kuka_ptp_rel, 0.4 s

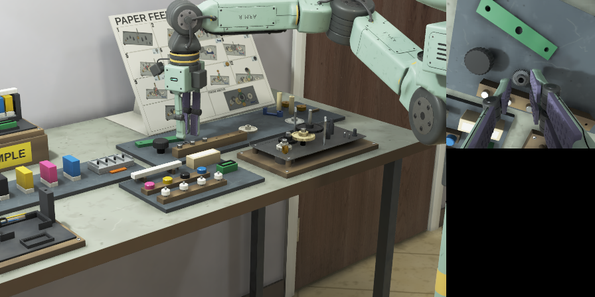R joints 22 109 -91 87 -70 90 44, 737 217 54, -1 0 -100, 34 -94 0, 25. Torso joints 553. Base. Camera -505 1156 570, 72 -61 -34, -64 -77 1

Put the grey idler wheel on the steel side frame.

PTP_REL {A1 0.03, A2 -0.63, A3 -0.61, A4 0.46, A5 -0.58, A6 -0.76, A7 0.20}
